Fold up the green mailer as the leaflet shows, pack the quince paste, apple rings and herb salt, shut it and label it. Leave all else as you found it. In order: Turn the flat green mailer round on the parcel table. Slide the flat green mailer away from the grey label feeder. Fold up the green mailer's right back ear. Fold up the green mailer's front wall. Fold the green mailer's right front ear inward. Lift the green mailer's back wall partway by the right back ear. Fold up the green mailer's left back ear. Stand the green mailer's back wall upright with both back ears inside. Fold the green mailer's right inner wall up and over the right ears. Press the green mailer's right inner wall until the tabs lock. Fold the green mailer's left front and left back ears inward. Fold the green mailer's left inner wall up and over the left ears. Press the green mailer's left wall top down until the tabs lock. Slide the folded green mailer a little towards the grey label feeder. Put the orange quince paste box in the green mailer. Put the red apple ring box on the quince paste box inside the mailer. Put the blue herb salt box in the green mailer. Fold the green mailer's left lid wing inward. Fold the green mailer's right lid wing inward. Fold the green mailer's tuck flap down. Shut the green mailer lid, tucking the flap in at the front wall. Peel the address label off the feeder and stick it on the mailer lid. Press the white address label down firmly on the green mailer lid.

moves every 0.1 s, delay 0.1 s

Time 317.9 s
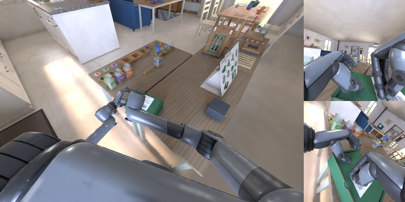C553 R479641344500600500494500600000t514546621i524549624m506552625r487551621e558603272 L466641361578548539510552415048t518484624i527421625m506420625r484420621e410612241 E518554

R525500516i499482490 Lt494509499
R525500516t508529483i498481490 Lt494509499
R525501516e517496502 Lt494509499
R525501517i499482490m500487493 Lt494510500
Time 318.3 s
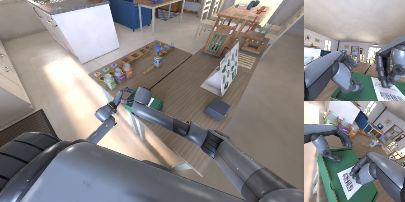C553 R488640350500600500494500600000t514547621i524549624m506553625r487551621e563603272 L466641361578548539510552415048t518485623i527421625m506420625r484420621e410612241 E518554

R524501516t506523488i499485493m500490495
R520503513t504516492i499490495m500492496
R512507508t503508496i500494498m500495498
R503510501t502501499i500498500m500497499 Lt494510499
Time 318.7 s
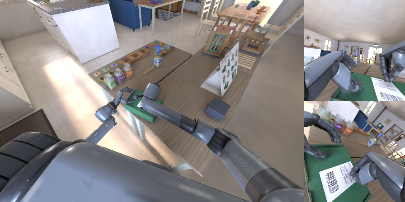C553 R499641356500600500494500600000t514547621i524550624m506553626r487551621e569601273 L466641361578548539510552415049t517485624i527421625m506420625r484420621e410612241 E518554

R495507492t501496500i500501501m500499500
R489505482 Lt493510499
R486505477
R486505477 Lt493511500
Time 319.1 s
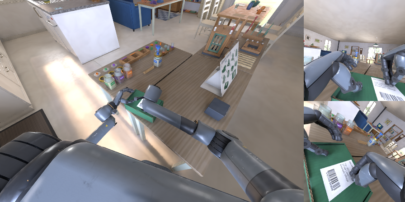C553 R497643353500600501494499600000t514542621i524552625m506552625r487551621e569603271 L466641361578548539510552415049t517486623i527421625m506420625r484420621e410612241 E518554

R486505478
R485504478e498505495
R485504477t500501500
R487503479i500499499
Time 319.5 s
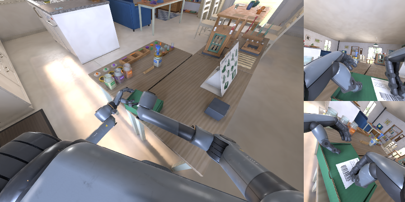C553 R491643343500600501494499600000t515542621i524552625m506552625r487551621e567606268 L466641361578548539510552416049t517486624i527421625m506420625r484420621e410612241 E518554

R491498486 Lt494512499
R497492495
R499492500t500501500i500499500
Rt500501500m500499499
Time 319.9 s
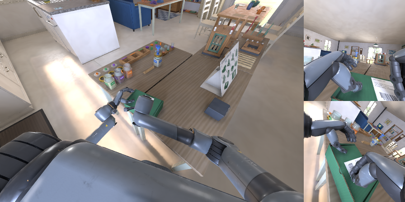C553 R488641338500600500494500600000t515542621i524552625m506552626r487551621e567607267 L466641361578548539510552415049t517486624i527421625m506420625r484420621e410612241 E518554

hold
hold
Rt500502500i500498499m500499500 Lt494512499
hold
hold
Rm500498499
Lt494513499
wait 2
R505484494 L499497499
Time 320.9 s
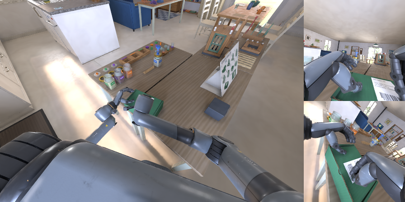C553 R488640338500600500494500600000t515542622i524552625m506552625r487551621e566606267 L466641361578548539510552415049t517486623i527421625m506420625r484420621e410612241 E518554

R512469485t500499500i500499500m500500499r500502500 L498489498t494516499i500496500m500496500r500497500
R521469476t500493501i501506501m500507501r499508500 L489481495t495514498
R527477470t500494501m500504500r500505500e526503487 L480477492t498510498i501494500m500494500r500495500
R529480468t500490501i501512501m500508500r499508500 L474476490t504498501i500495500m500495500r500495500
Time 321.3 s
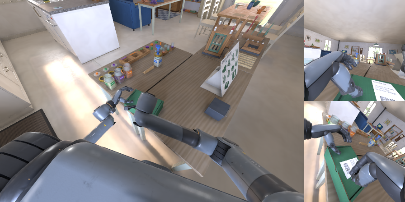C554 R494630330500600500494500600000t515539622i524554625m506556626r487556621e574607263 L463635360578549539510552415068t511501622i527417625m506417625r484417621e404608238 E518554

R529481468t501497500i500503499m500502499r500502500 L471475489t505496502i501493500m500493500r499493500
R529481468t501494500i501505499m500506499r499506500 L470476489r499494500
R529481468t501498500i500501499m500502499r500502500 L473478491m500496500
R530481468t501493501i501507500m500507500r499507500 L484486495t501499500
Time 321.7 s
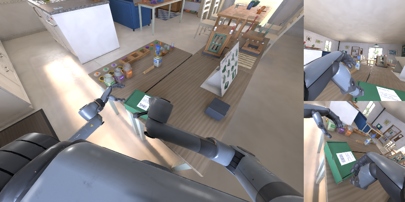C553 R505622318500600501494499600011t515533623i525561625m506560625r486560621e582609257 L452626356578549539510552415073t516499624i527410625m506410625r484410621e398600234 E518554

R528483470t501489500i501511500m500511500r499511500e522498481 L495495498
R518490481t501485500i501515500m500515500r499514500
Rt501483500i502516500m500517500r499513501
Rt500482500i502517500m500517500r499515501
